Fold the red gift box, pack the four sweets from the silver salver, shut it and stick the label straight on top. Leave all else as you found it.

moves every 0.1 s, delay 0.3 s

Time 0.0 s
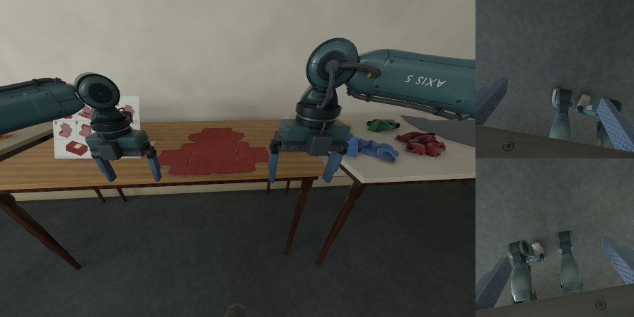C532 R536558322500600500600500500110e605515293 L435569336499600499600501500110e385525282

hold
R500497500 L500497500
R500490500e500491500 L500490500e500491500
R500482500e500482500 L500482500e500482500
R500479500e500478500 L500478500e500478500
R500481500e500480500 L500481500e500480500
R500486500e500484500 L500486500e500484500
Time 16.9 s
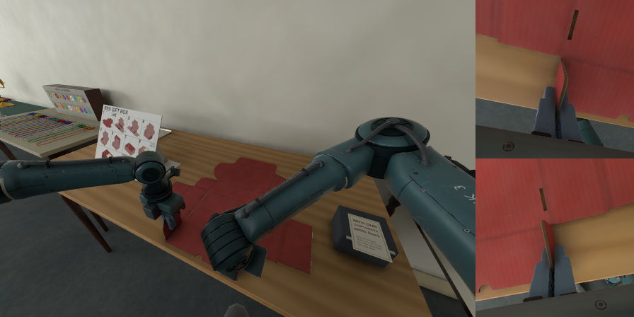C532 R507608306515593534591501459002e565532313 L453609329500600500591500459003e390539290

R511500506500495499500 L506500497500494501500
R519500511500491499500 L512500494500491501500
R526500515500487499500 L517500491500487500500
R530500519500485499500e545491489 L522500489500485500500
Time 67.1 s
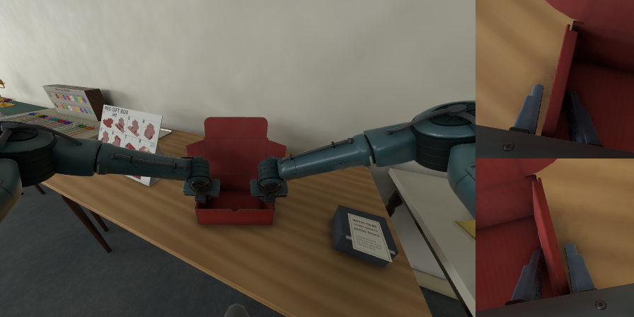C532 R530611360512588545599490494026e584526309 L471613363490589545599511501029e417531308

hold
R506504502500501499497
hold
R505504502500501499497
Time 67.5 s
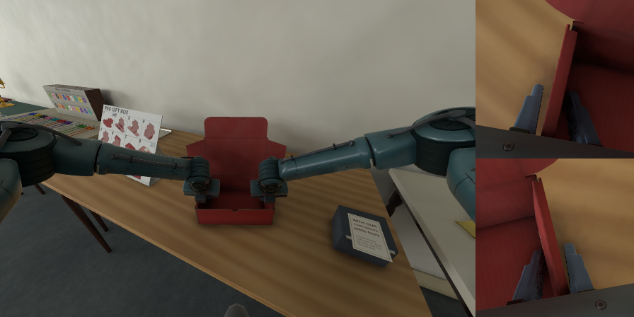C532 R530612360511588546599490495024e584527309 L472613363490589545599511501029e417531308

R505506502
R505508502500500499497
R506511502
R506513502500501499497
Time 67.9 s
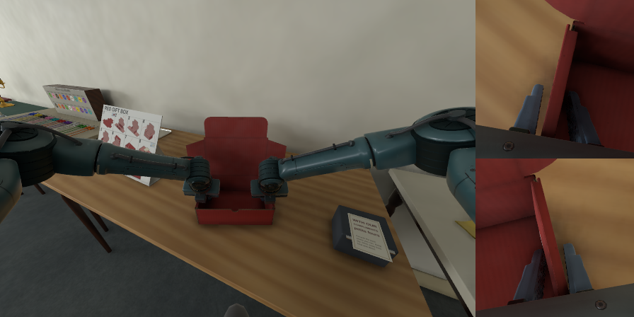C532 R530612360512588545599490494023e584527309 L471613363490589545599511501029e417531308

R506516502 L499507500
R506519502500500499497
R506521502
R507522502
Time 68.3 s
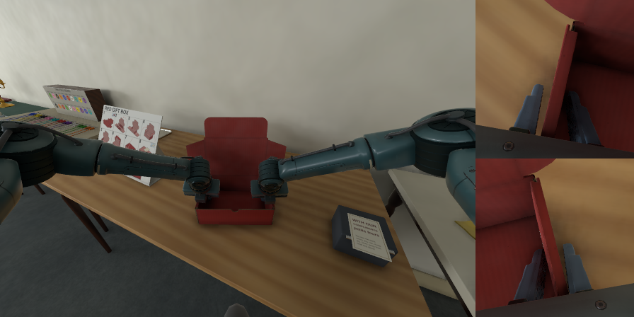C532 R531612361512588545599490494022e584528309 L471613363490589545599511501029e417532308

R507523502
R507523503
R506523503501500500500
R506522503501500500510
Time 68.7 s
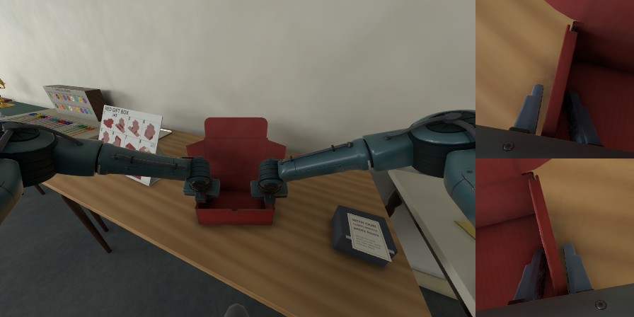C532 R531613361512589544599489494023e584528310 L472613364490589545599511501029e417532308

R506521503502499500497
hold
R506520503502500499497
R506519503502500499512
